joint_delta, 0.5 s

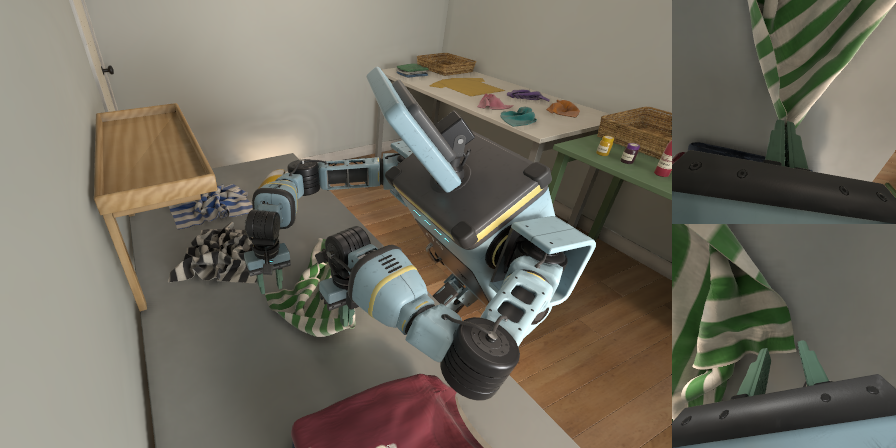R joints 119 27 -83 85 86 -95 -33, 578 -136 847, 0 -1 -100, 100 1 0, 38. L joints 129 33 -84 110 98 -97 -8, 463 118 920, 0 0 -100, -100 -7 0, 2. Torso joints 319. Base. Camera 735 693 1611, -33 -76 -56, -92 39 0

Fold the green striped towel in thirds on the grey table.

R490492478480493529490500 L501500500500500500499498
